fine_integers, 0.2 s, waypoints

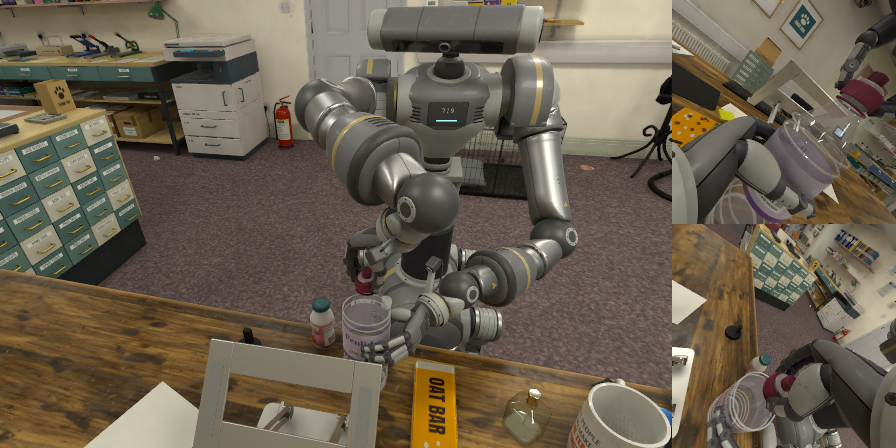R 646 -154 247, 0 0 -100, -70 -72 0, 28, tips 13 19 104, 20 59 105, 6 60 105, -9 36 47, -19 35 42. L 650 -150 133, 10 -99 -13, -100 -10 0, 74, tips 13 9 104, 18 -78 106, 4 -78 105, -10 -78 102, -23 -76 91. Camera 1120 -116 650, -84 -15 -53, -15 99 -4
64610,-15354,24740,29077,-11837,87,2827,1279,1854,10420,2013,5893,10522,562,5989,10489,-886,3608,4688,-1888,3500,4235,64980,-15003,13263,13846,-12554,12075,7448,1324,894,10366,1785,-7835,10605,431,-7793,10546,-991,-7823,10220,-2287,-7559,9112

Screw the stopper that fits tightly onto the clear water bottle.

64624,-15248,24538,29137,-11764,4,1317,1410,3617,9918,1874,4985,10318,486,5035,10193,-900,3622,4678,-1798,3446,4290,65069,-15037,13167,13860,-12534,12075,5931,1089,-192,10594,1746,-7714,10660,435,-7133,10527,-951,-7528,10247,-2299,-7606,9186
